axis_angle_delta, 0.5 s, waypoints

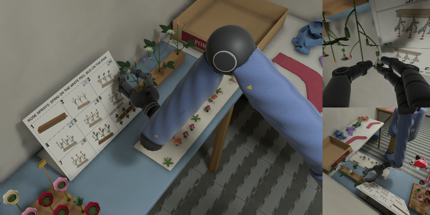R 519 -986 206, 13 -99 3, 99 14 10, 16, tips 0 -21 176, 15 21 177, -15 13 179. Base. Camera 730 -60 1183, -22 -58 -78, -94 35 0

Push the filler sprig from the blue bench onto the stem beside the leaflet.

position: 0.0 0.0 0.4; rotation: -0.05 1.00 0.01 0.4; gripper: 0.1; thumb: 0.0 0.2 -0.1; index: 0.0 -0.3 -0.1; middle: 0.0 -0.7 -0.3
base: 0.0 0.0 0.0
